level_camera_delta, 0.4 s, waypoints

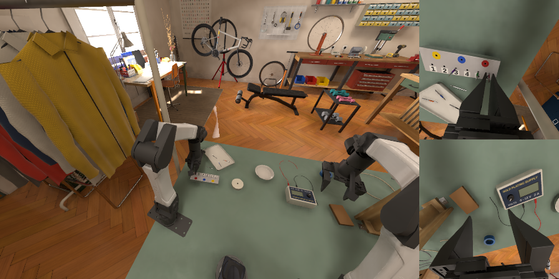R 506 537 292, 0 100 3, -88 -2 47, 75. L -81 614 452, 0 100 0, -98 0 20, 11. Camera 655, 0 65 76, 100 0 0

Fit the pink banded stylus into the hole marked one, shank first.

R500500500 L500500500500500500489
